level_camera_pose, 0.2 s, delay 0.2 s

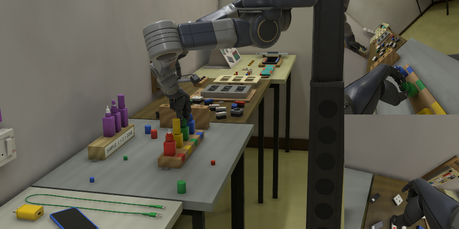R -19 405 2116, -1 100 0, -69 0 72, 47, tips 15 4 124, 15 89 125, 6 43 74, -10 40 66, -22 39 60. L 18 473 1672, 0 100 -1, -40 -1 -92, 19, tips 16 -30 124, 24 -64 125, 6 -63 124, -10 -42 56, -22 -42 51. Base. Camera 576, -1 26 97, 100 4 0
R495601779499600500431500572047t500500500i500500500m500500500r500500500l500500500 L504618668500600499460499408019t500500500i500500500m500500500r500500500l500500500 B500500500

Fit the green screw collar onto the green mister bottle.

Rt500501500 L504619668500600499406500465004t500489497i499507498m500503498r500501501
